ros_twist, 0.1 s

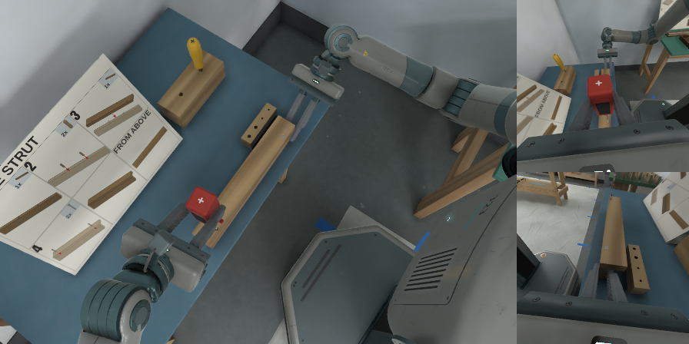R 489 -161 19, -4 79 -61, 100 5 0, 18. L 474 143 268, 13 -76 -64, -98 -17 0, 42. Base. Camera 295 220 1002, 19 -24 -95, -80 -60 0

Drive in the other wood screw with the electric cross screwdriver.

right_twist: {linear: {x: 0.000, y: 0.000, z: 0.000}, angular: {x: 0.00, y: 0.00, z: 0.00}}
right_gripper: {position: 0.000}
left_twist: {linear: {x: 0.002, y: 0.000, z: -0.069}, angular: {x: 0.00, y: 0.00, z: 0.00}}
left_gripper: {position: 0.032}
cmd_vel: {linear: {x: 0.000, y: 0.000}, angular: {z: 0.00}}
